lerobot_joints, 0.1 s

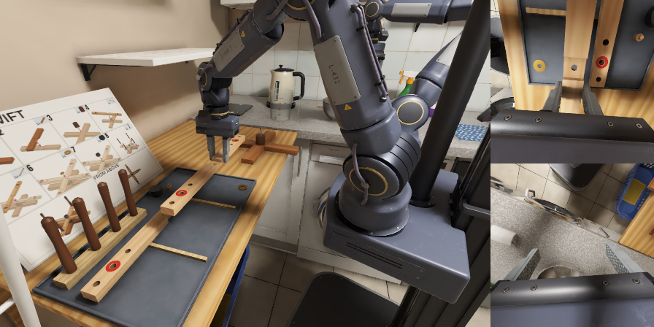R joints -17 -24 -22 106 -29 94 40, 240 -377 256, 0 0 -100, 72 70 0, 110. L joints -8 25 -7 99 -21 59 -60, 462 228 91, 0 1 -100, 96 29 0, 31. Torso joints 530. Base. Camera 30 700 401, 52 -72 -46, -81 -58 -1
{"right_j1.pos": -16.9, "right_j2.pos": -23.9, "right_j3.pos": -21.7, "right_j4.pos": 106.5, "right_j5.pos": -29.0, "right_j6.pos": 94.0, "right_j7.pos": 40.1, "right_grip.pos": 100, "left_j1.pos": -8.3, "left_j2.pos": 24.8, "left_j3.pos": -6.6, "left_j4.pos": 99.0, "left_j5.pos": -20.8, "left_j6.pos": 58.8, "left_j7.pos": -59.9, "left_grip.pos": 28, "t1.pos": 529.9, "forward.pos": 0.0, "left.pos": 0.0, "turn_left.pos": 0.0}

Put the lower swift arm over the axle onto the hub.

{"right_j1.pos": -16.9, "right_j2.pos": -23.9, "right_j3.pos": -21.7, "right_j4.pos": 106.4, "right_j5.pos": -28.9, "right_j6.pos": 94.1, "right_j7.pos": 40.1, "right_grip.pos": 100, "left_j1.pos": -14.3, "left_j2.pos": 28.5, "left_j3.pos": -6.6, "left_j4.pos": 95.1, "left_j5.pos": -19.3, "left_j6.pos": 60.6, "left_j7.pos": -55.9, "left_grip.pos": 0, "t1.pos": 529.6, "forward.pos": 0.0, "left.pos": -0.1, "turn_left.pos": 0.0}
